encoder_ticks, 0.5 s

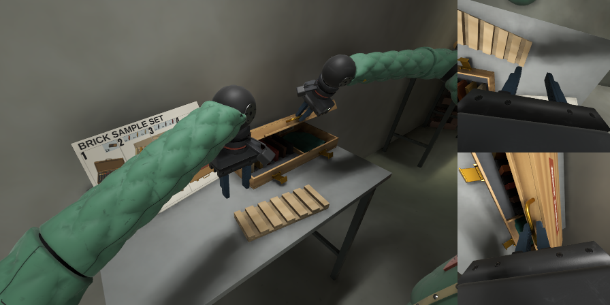R joints 118 59 -98 130 -99 87 -11, 659 -243 212, 51 -7 -85, 85 -12 52, 12. L joints 101 51 -77 128 108 -103 72, 557 166 191, 0 1 -100, 14 99 1, 48. Torso joints 460. Camera 242 434 577, 65 -52 -56, -65 -76 -5
3391,2719,938,3528,917,3035,1918,12,3193,2625,1174,3508,3282,881,2871,48,460

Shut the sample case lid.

3325,2748,895,3645,775,3013,2024,12,3180,2543,1160,3486,3257,903,2924,48,460
